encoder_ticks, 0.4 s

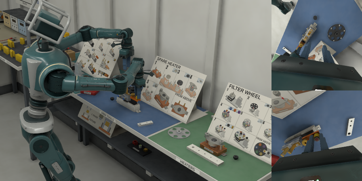R joints 82 12 -82 68 -100 93 48, 545 -43 105, 1 0 -100, 12 -99 1, 20. L joints 101 25 -88 77 -82 98 -172, 528 117 235, 1 -1 -100, 70 71 0, 38. Torso joints 444. Base. Camera -252 -2197 1193, 31 85 -42, 94 -34 1
2983,2188,1118,2822,910,3108,2592,20,3196,2335,1050,2930,1117,3166,95,38,444,0,0,2048

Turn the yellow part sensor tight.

2972,2191,1135,2827,896,3116,2964,0,3196,2335,1049,2929,1117,3166,95,38,444,0,0,2048
